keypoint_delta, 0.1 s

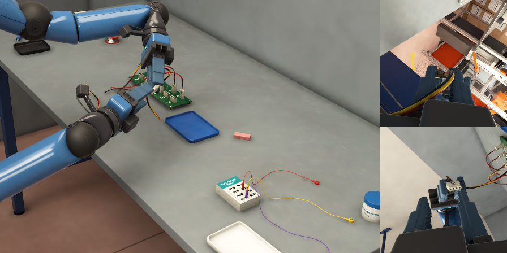R -83 665 1254, 52 -4 85, -36 90 26, 38. L -57 669 1328, 6 46 -88, 34 -84 -42, 22. Camera 859, 2 51 86, 100 -4 0

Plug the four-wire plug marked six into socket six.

R492501487500499501501499501 L498491507510567540523526528
